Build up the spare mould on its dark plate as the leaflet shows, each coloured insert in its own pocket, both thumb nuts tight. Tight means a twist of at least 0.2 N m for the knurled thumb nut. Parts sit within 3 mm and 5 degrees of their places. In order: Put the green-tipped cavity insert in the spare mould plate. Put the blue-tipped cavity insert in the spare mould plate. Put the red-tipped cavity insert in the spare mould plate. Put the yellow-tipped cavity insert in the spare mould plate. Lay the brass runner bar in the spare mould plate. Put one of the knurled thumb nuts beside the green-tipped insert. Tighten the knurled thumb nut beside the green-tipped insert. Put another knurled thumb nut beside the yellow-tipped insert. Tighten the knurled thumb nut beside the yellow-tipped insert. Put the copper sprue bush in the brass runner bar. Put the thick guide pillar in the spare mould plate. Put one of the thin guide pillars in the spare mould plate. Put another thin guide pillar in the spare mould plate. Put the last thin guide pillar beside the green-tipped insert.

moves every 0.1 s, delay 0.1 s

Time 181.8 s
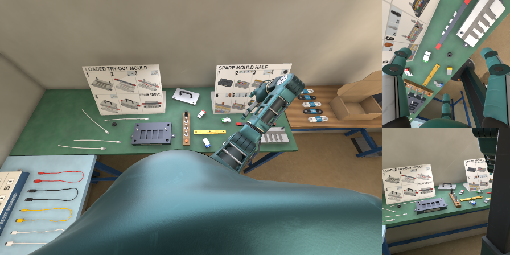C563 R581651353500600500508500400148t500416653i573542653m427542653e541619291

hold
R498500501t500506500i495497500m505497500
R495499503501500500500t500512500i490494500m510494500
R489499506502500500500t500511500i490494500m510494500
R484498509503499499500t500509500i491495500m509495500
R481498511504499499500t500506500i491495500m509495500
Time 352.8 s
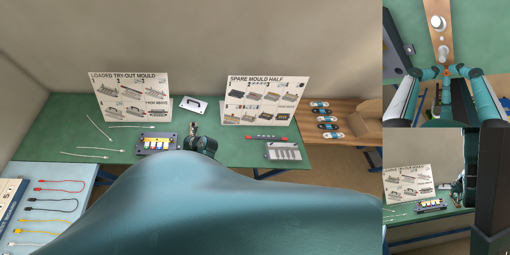C563 R503693311500600500578500437011t500486651i512507651m488507651e496646239

R500491500
R500494500
R500496500
hold
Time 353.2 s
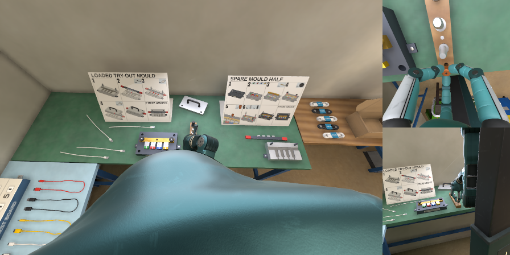C563 R503690311500600500578500437011t500486651i512507651m488507651e496646239

hold
hold
R500496500
R499491501
R496484502501500500500
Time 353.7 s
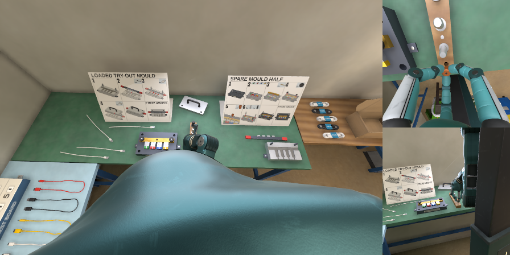C563 R503689311500600500578500437011t500486651i512507651m488507651e496646239

R491478504502499500500
R482476507504498500500
R472478511507498500500
R462483514510498502500
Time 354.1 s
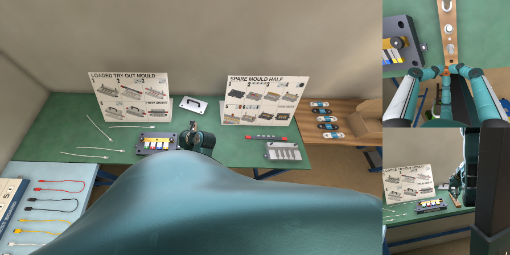C563 R496680314500600506579503439011t500486651i512507651m488507651e497646240

R455487517512497503500
R451491519510496504500
R450495520505496504500
R450498522497496502500
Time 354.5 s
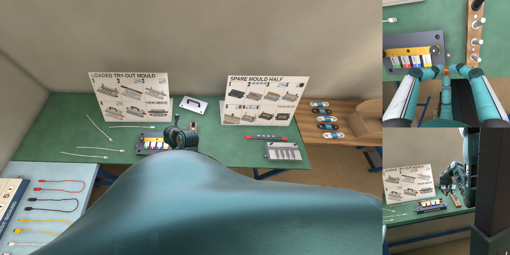C563 R477675322496598518581514444011t500486651i512507651m488507651e498646241

R451500522491496499500
R455502521489497497500
R460506517490498497500
R469511512493498498500
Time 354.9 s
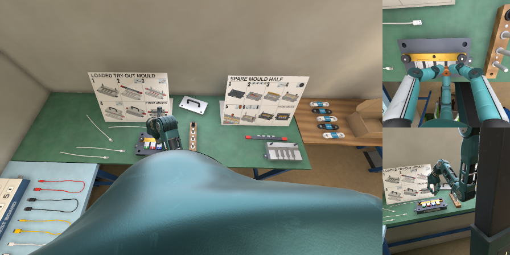C563 R458677330499600504584503446011t500486651i512507651m488507651e493645259

R479515508496499499500
R489516504
R497515501
R500511501
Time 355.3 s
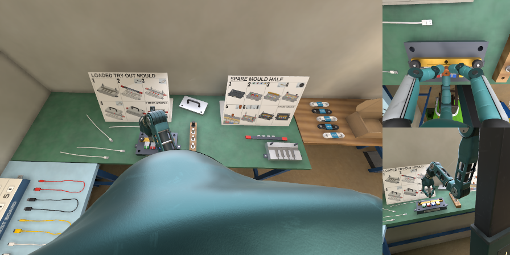C563 R452683332500600500585500447011t500486651i512507651m488507651e491644264

R501507501
R500503500500499500500
R500502499
hold
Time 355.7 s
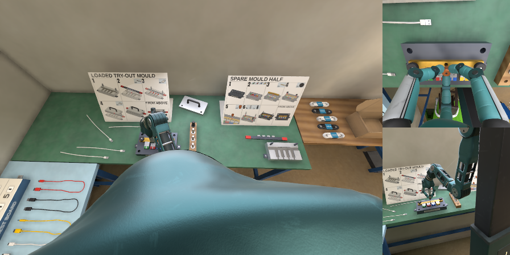C563 R452685332500600500585500447011t500486651i512507651m488507651e491644263

R500500500
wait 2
R500501500
R500503500
R500504499
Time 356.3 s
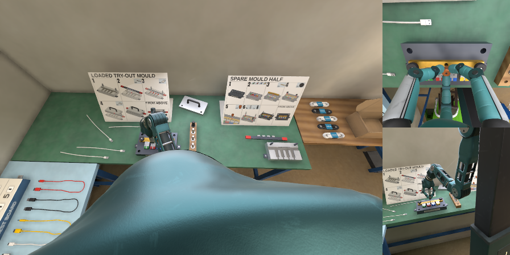C563 R452686332500600500585500447011t500486651i512507651m488507651e491644263

R500504499501500500500
R500505499
R500505499
R500504499500500501500
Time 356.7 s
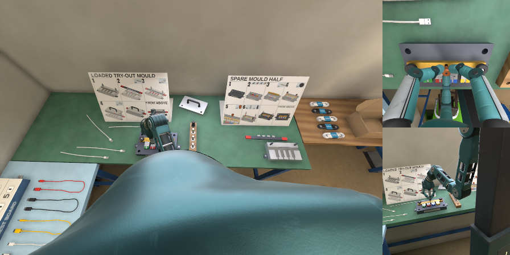C563 R452688332500600501585501447011t500487651i512507651m488507651e491644262

hold
R500502500
R500503500
R500504500
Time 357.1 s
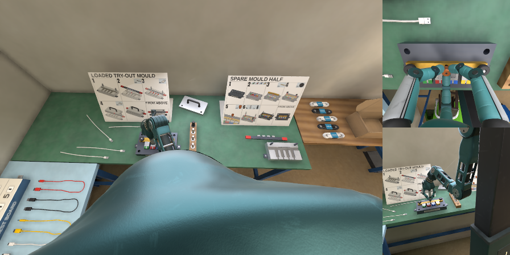C563 R452689332499600501585501447011t500486651i512507651m488507651e491645261

R500504500
R500504500
R500505500
R500505500
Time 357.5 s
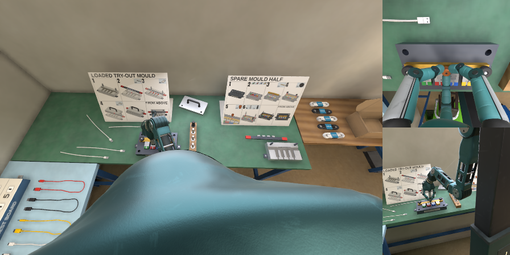C563 R452691332499600501585501447011t500487651i512507651m488507651e491645261

R500505500
R500504500
hold
hold
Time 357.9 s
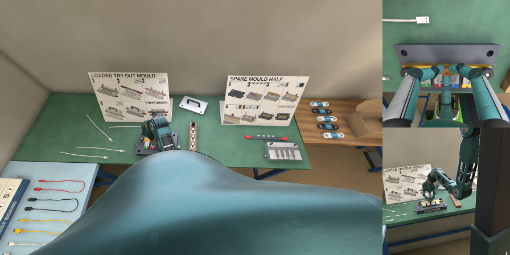C563 R452692332499600501585502447011t500487651i512507651m488507651e491645261

Rt500519489i477487485m523487485
R501502500t500507497i492495496m508495496
Rt500499500i501500500m499500500
Rt500499500
R500502499t500499500i501501500m499501500
R500501499t500498500i502501500m498501500
R500499500t500494500i505503500m495503500
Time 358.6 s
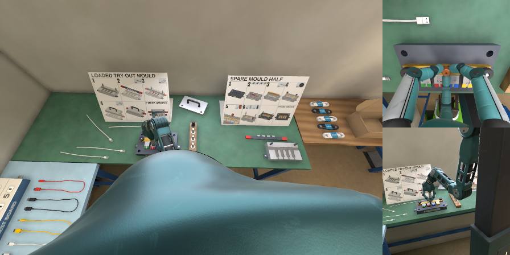C563 R452691332499600501585502447016t500484652i514508651m486508651e491645261

R501494500t500496500i503502500m497502500
R501484500501502500500t500493500i506503501m495503501
R503476501501504500500t500496501
R510472504503507502500
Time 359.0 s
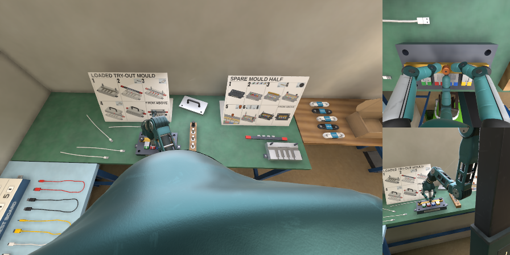C563 R453686332499600502584502445029t500477652i520511652m481511652e492645261

R520471509505510503500
R528476511508512504500m499501500
R532483513510514504500
R533489514510515504500
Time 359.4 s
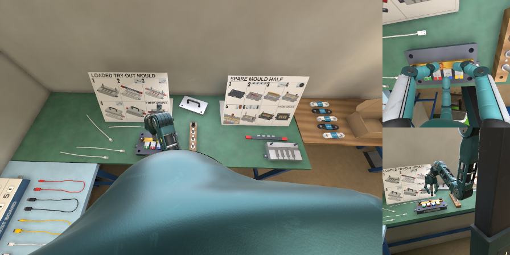C563 R461677336495599511575511435031t500476653i521512652m479512652e495645258

R533492514509515503500
R535495515507516502500
R536497517504518502500
R536498518499518501500
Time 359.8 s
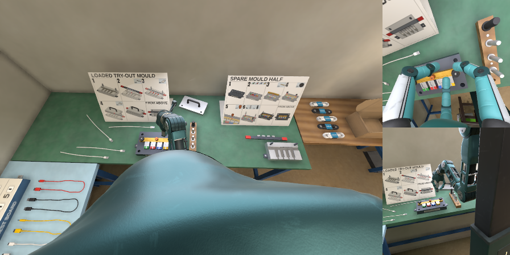C563 R475674342494597523558522422032t500476653i521512652m479512652e497646254

R535499518494517500500
R534499517490516499500
R534500517488515499500
R534502517488513499500
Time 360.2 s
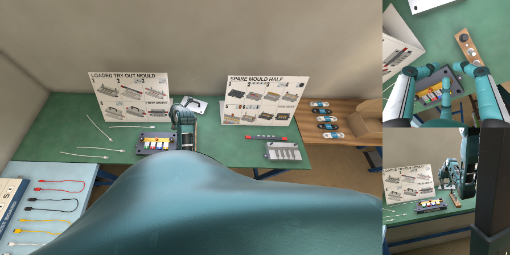C563 R489673349498599515538514408032t500476653i521512652m479512652e498644265

R533505516489512499500
R529509513492511499500
R522513510495508500500
R513515506498505500500
